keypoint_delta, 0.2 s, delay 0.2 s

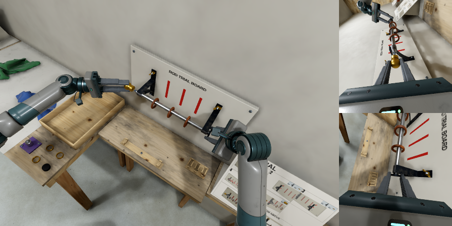R 254 632 397, -12 78 61, 45 -50 74, 33. L -106 631 617, 100 -5 6, 5 100 9, 34. Base. Camera 951, 11 79 60, 99 -14 0

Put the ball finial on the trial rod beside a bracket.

R500501501504495506495505491 L508500494500490500501508502 B500500500
